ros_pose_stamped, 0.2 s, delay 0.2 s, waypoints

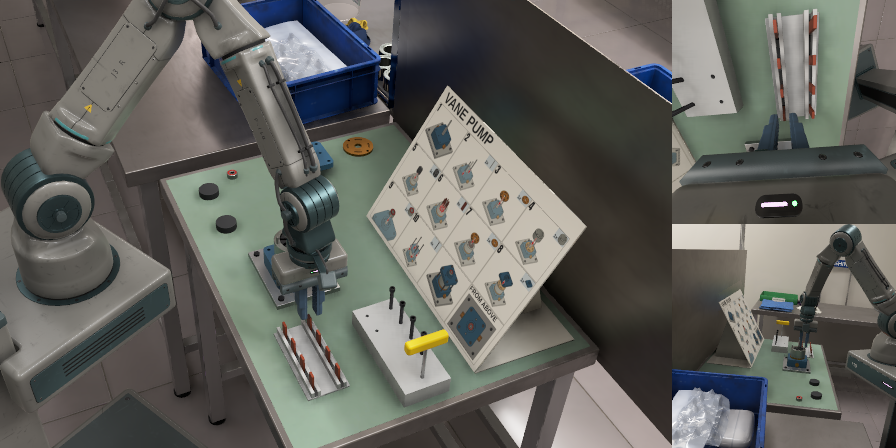R 275 -336 58, 0 1 -100, -89 45 0, 15. Base. Camera -439 -954 1047, 60 47 -65, 63 -78 1
pose: {position: {x: 0.2753, y: -0.3357, z: 0.0580}, orientation: {x: -0.523, y: 0.852, z: 0.003, w: 0.003}}
gripper: {position: 0.0152}
base: {forward: 0.0000, left: 0.0000, turn_left: 0.000}

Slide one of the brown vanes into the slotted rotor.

pose: {position: {x: 0.2752, y: -0.3355, z: 0.0458}, orientation: {x: -0.529, y: 0.849, z: 0.002, w: 0.002}}
base: {forward: -0.0001, left: 0.0000, turn_left: 0.000}
